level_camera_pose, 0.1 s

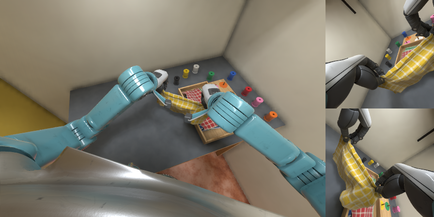R 161 413 276, 13 98 17, 8 -18 98, 0, tips 14 46 122, 21 55 125, 3 53 124. L -8 414 345, 3 98 18, -37 18 -91, 0, tips 15 -46 122, 24 -55 125, 3 -54 124. Base. Camera 1366, 0 85 53, 100 0 0
R540603319513598517508482598000t500500500i500500500m500500500 L498603336503598518463518409000t500500500i500500500m500500500 B500500500

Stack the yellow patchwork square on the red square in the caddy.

R540603319514598517508482598000t505528484i498478489m501491495 Lt505471484i496520490m501509496 B502495458
